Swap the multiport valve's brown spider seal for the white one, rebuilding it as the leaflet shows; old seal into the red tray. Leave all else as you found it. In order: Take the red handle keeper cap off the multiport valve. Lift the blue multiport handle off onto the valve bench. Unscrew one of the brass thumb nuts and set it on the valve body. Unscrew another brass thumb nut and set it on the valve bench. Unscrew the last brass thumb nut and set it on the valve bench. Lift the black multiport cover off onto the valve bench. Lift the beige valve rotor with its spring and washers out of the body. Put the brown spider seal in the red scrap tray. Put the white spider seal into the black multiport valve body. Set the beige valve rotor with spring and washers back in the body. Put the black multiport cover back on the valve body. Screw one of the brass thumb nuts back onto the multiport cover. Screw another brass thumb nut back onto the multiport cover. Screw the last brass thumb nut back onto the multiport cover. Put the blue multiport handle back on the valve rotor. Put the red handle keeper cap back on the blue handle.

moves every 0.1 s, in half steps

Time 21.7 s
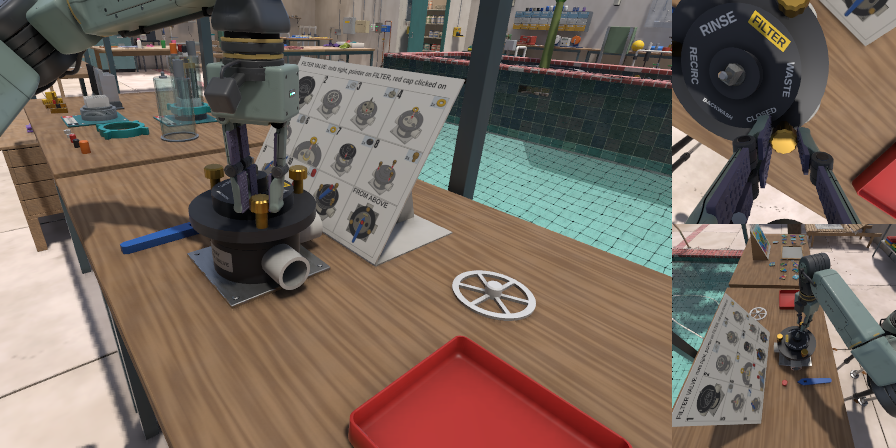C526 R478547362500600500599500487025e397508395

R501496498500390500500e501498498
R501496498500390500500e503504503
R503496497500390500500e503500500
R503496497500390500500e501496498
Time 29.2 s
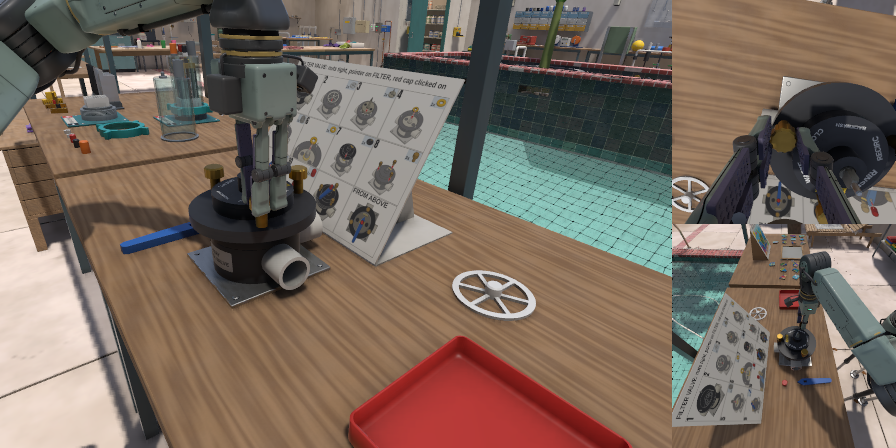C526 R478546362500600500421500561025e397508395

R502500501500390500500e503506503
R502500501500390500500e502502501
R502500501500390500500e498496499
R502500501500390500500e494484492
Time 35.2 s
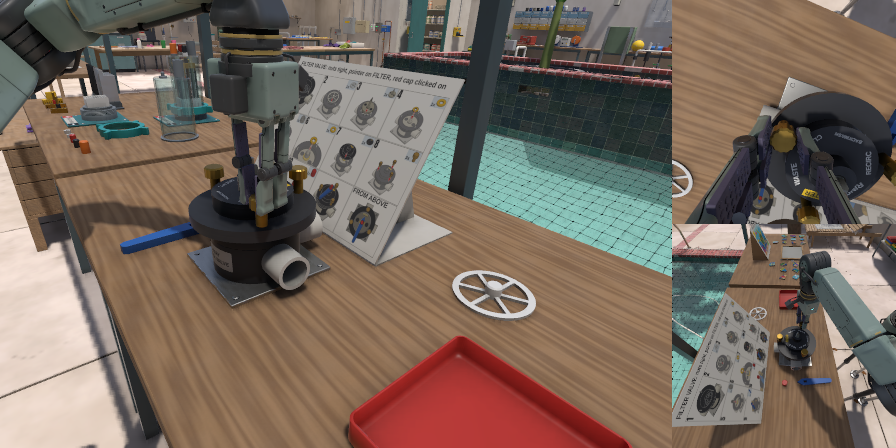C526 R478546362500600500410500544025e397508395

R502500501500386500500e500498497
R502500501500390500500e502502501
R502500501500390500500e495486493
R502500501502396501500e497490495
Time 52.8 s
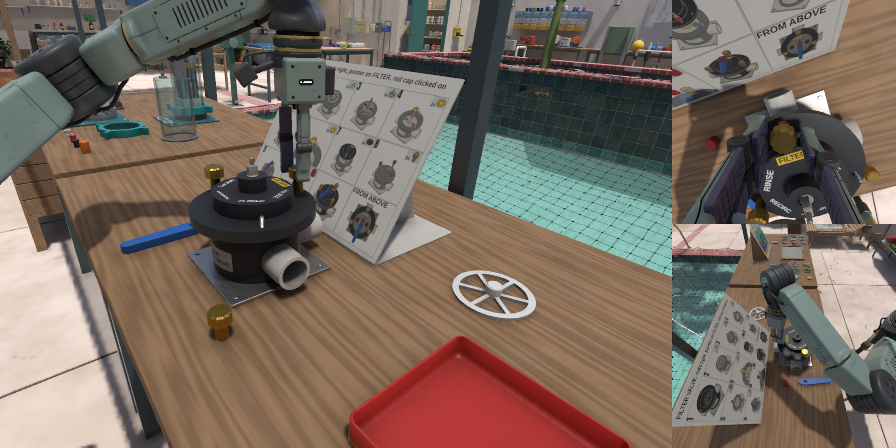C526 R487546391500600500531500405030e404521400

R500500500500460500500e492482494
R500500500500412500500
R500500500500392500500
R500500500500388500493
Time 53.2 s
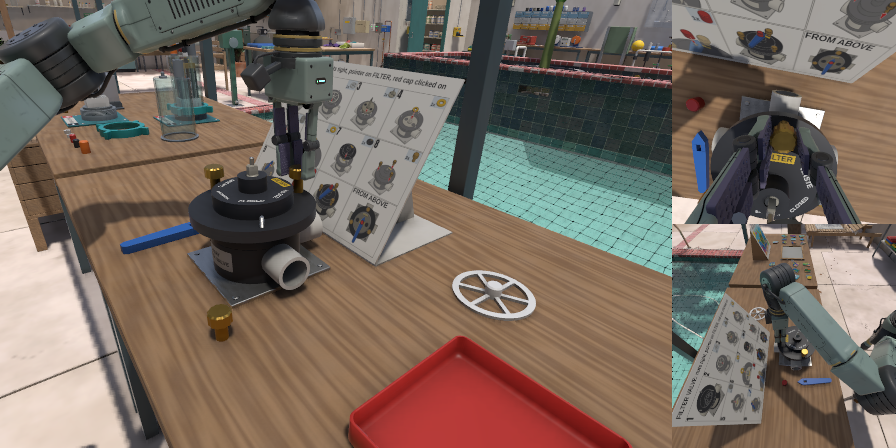C526 R487546392500600500581500442025e402516398

R500500500500388500504
R500500500500388500500
R501500498500390500500e493476489
R501500498500388500500e496484492
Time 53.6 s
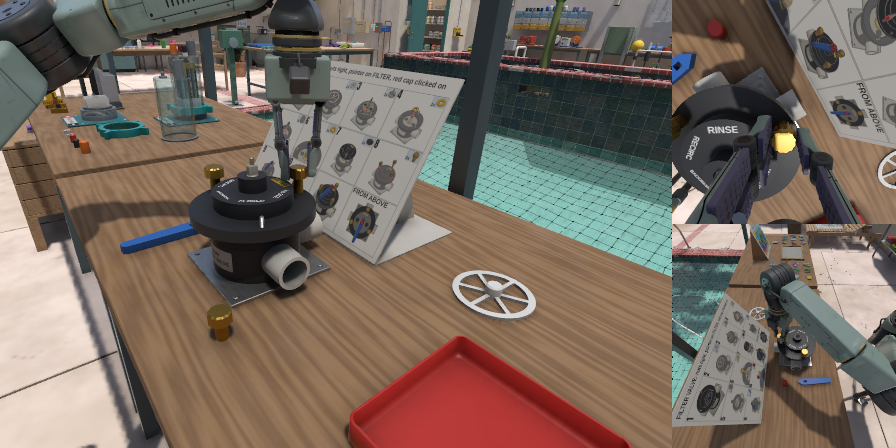C526 R487546392500600500597500523025e400510396

R501500498500390500500e500496497
R501500498500390500500e501498498
R501500498500388500500e503506503
R501500498500390500500e500498500
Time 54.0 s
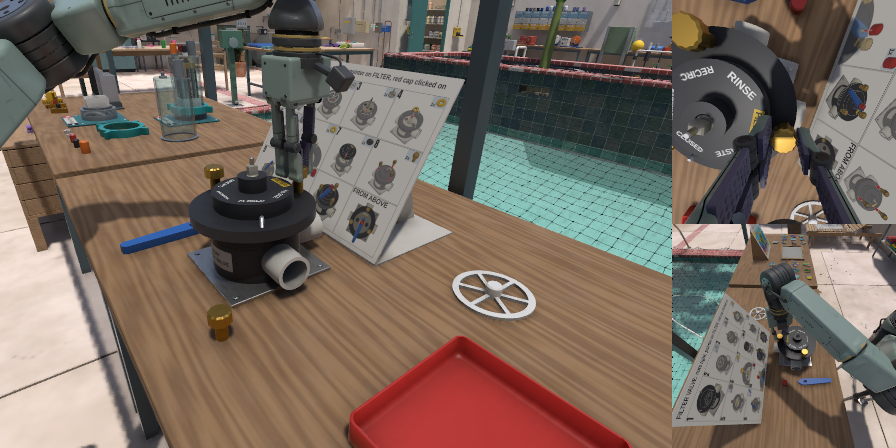C526 R486546392500600500549500587025e400509395

R501500498500388500500e502502501
R503500500500388500500e502502501
R503500500500390500500e502504501
R503500500501390498500e498498499
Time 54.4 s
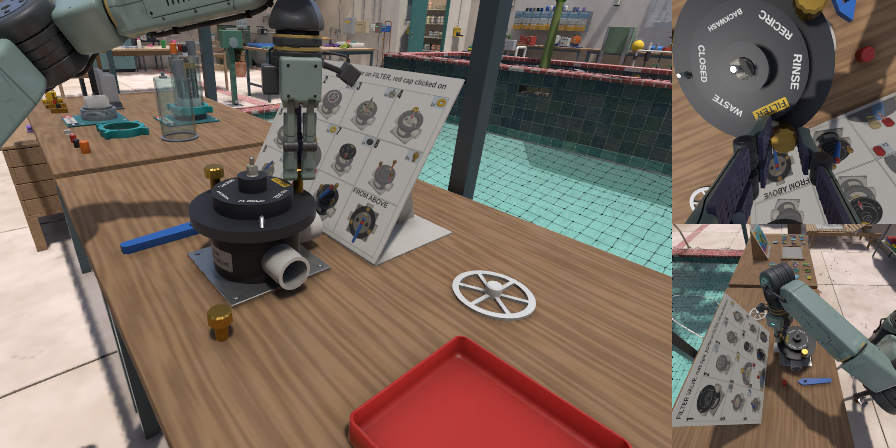C526 R486546391499600500467500595025e400509395

R503500500501390498500e500500500
R503500500501390498500e502506504
R503500500501388498500e502502501
R503500500501388498500e503500500
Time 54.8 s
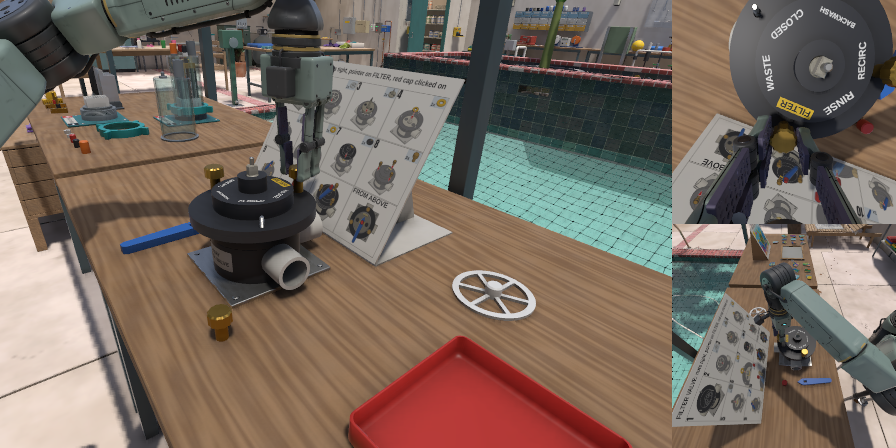C526 R486546391500600500408500540025e399509395

R504500501500392500500e501496498
R503500503500388500500e503498500
R502500501502390501500e501498498
R502500501502390501500e502504501
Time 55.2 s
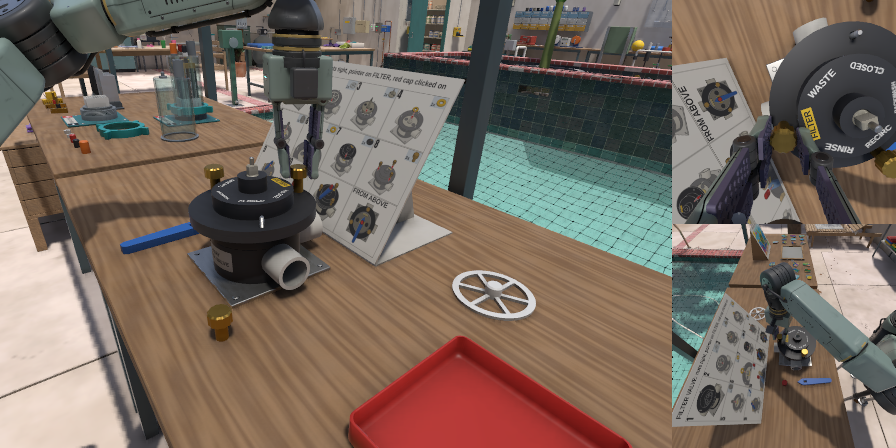C526 R487546391500600500409500458025e399508395

R502500501502390501500e501496498
R502500501500398500500
R502500501500434500500
hold
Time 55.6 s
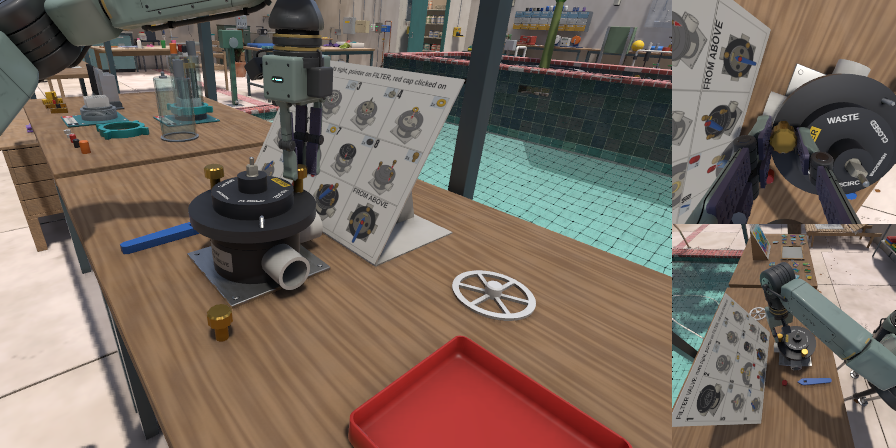C526 R487546391500600500449500414025e399506394

hold
hold
R502500501500546500512
R502500501500594500500
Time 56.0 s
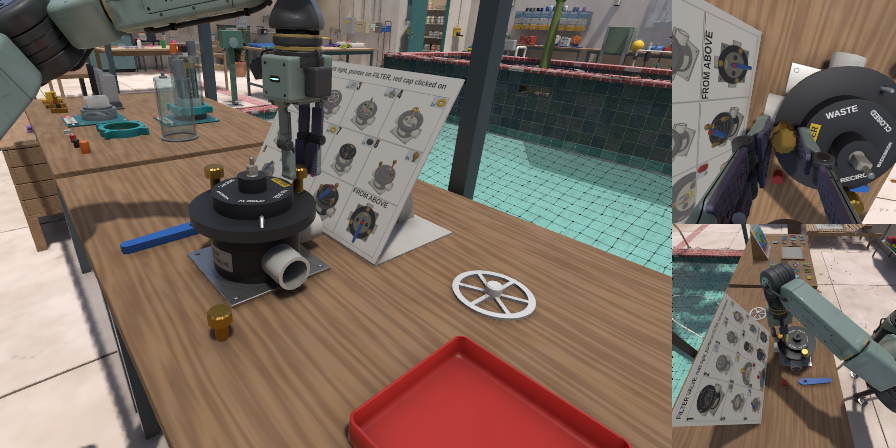C526 R487546391500600500430500429029e399507394

R499500502500610500500
R498500499500610500500e513540519
R500500500500612500500
R502502501500608500500
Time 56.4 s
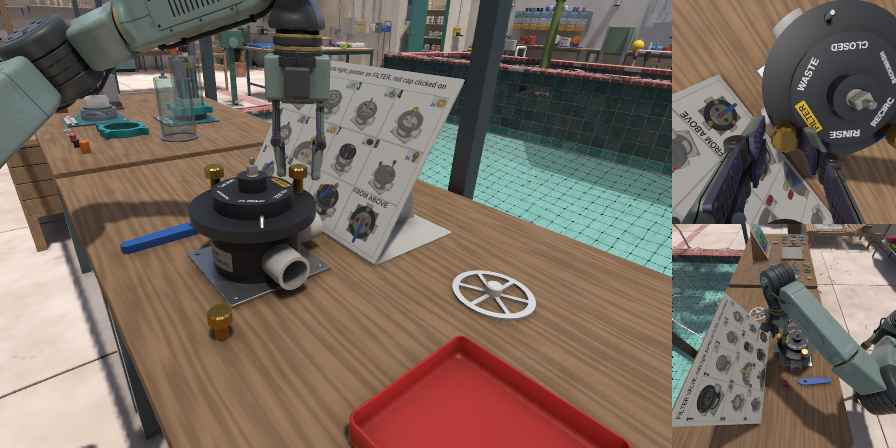C526 R487546391500600500400500504037e402515398

R500500500500610500500e508516506
R498500499500612500500e503506503
R498500499500610500500e498496499
R500500500500608500500e498498499
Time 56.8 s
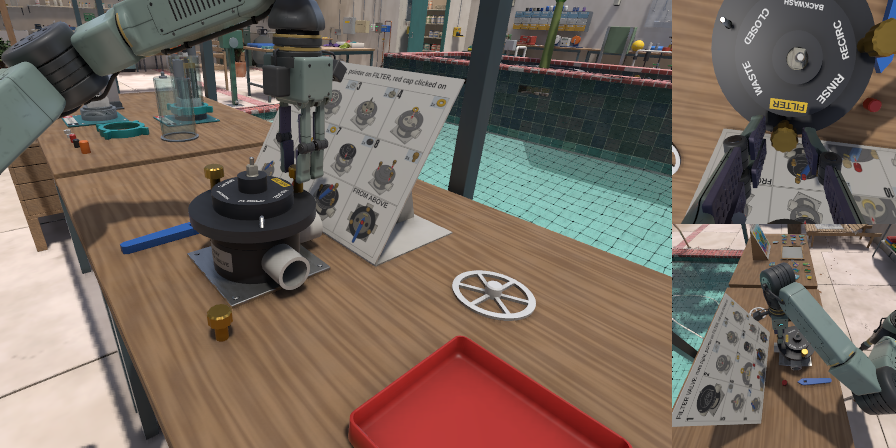C526 R487546391500600500436500577037e403517399

R500500500500610500500e503508503
R500500500500610500500e500500500
R500500500500610500500e498498499
R500500500500612500500e497494497
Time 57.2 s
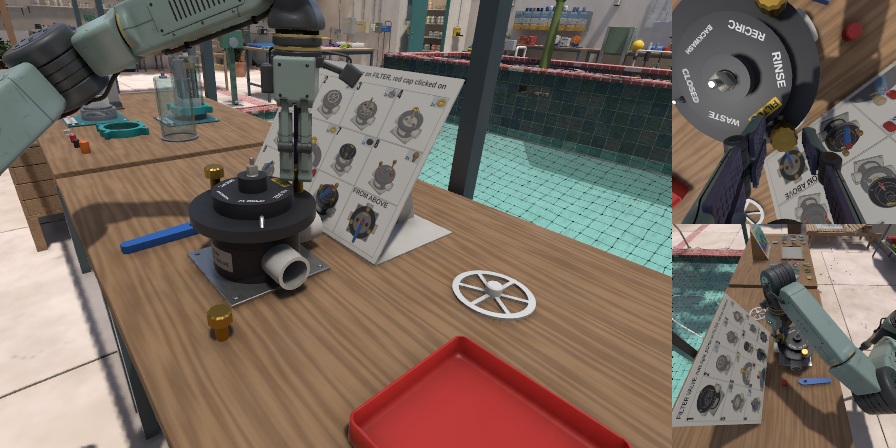C526 R487546391500600500514500599037e403517399

R502500501500612500500
R500500500500608500500e500500500
R500500500500608500500e500500500
R500498500500610500500e497494497
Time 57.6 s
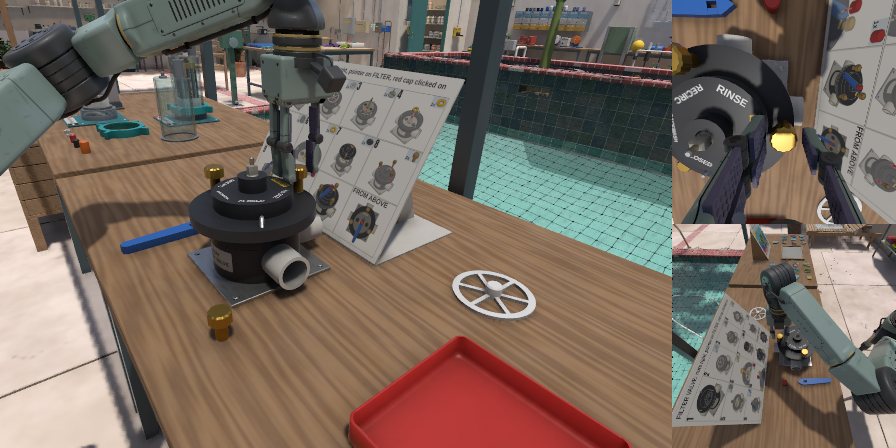C526 R487546391500600500583500556037e403518399

R501500498500612500500e502502501
R500500500500608500500e500500500
R500502500499612502500e500500500
R500500500499610502500e498496499
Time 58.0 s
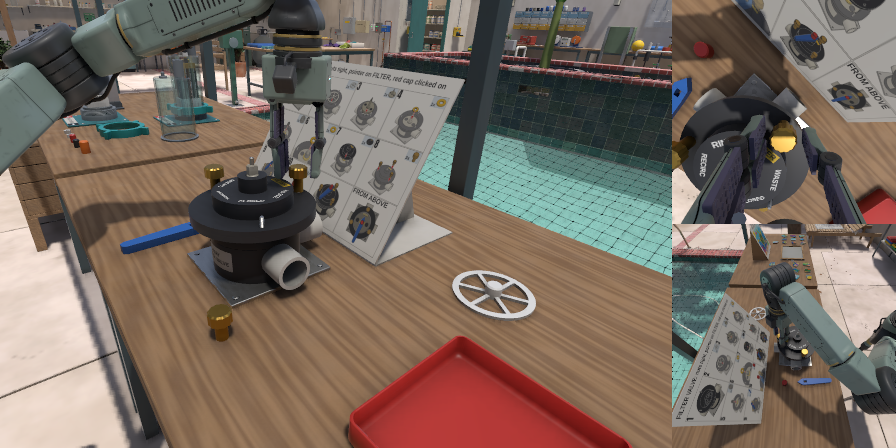C526 R487546391500600500597500476037e403517399

R500500500500612500500e500500500
R500500500500610500500e499506502
R500500500500612500500e500500500
R500500500500604500483
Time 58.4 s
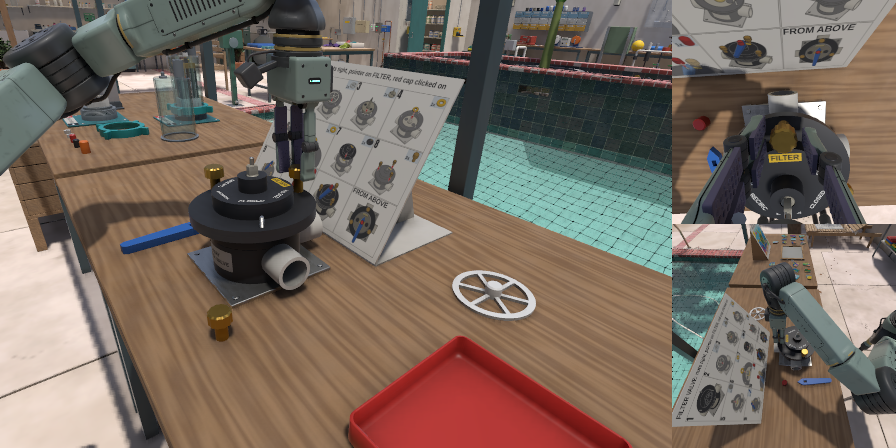C526 R487546391500600500549500413037e403518399

R500500500500566500500
R500500500500518500500
R500500500500460500500
R500500500500414500500e487466487
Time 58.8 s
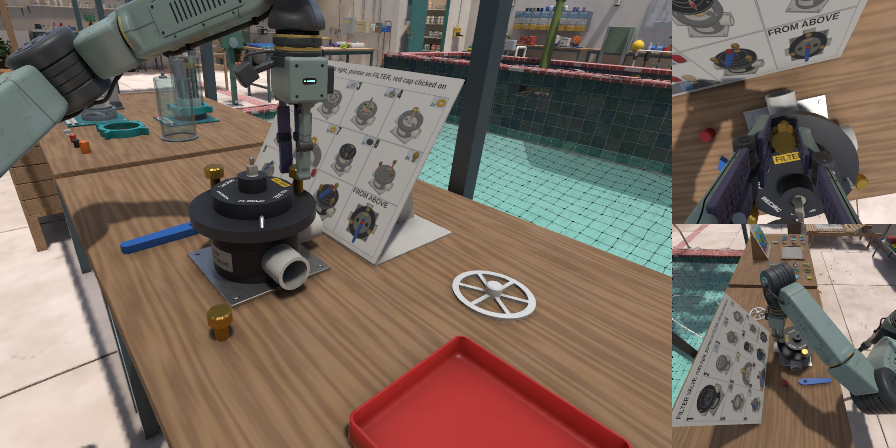C526 R487546391500600500551500414026e403518399

R500500500500392500500
R500500500500390500493
R500500500500390500504
R501500498500388500500
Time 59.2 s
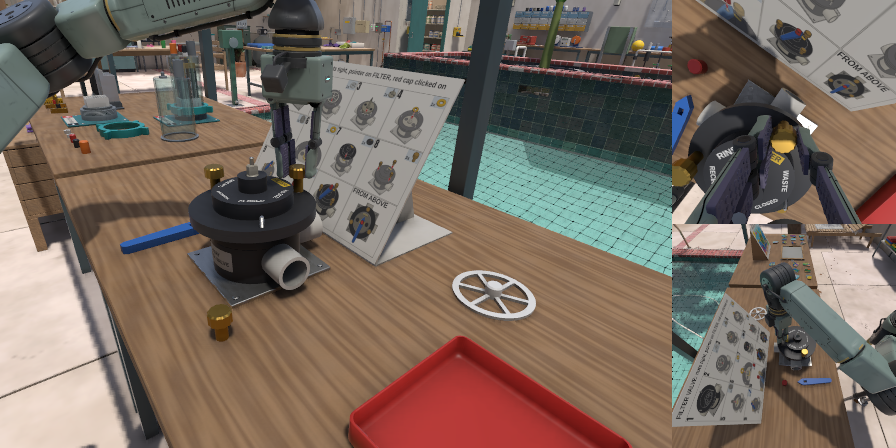C526 R487546392500600500598500481025e400510396

R501500498500388500500e498486493
R501500498500392500500e503506503
R501500498500388500500e502504501
R501500498500388500500e502500501
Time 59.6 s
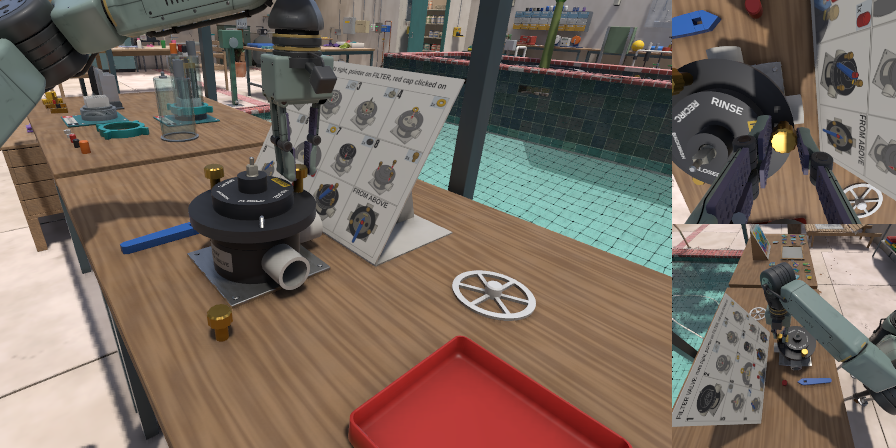C526 R487546392500600500580500560025e399509395

R501500498500390500500e500498500
R501500498500390500500e503506503
R503500500500388500500e498500499
R503500500501388498500e500502500
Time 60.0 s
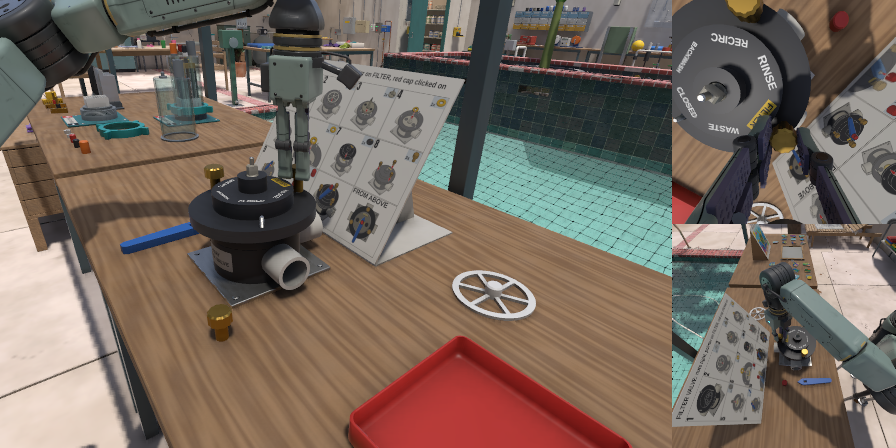C526 R486546391499600500509500600025e400508395

R503500500501390498500e499502502
R503500500501388498500e500504503
R503500500501390498500e498498499
R503500500501390498500e500500500
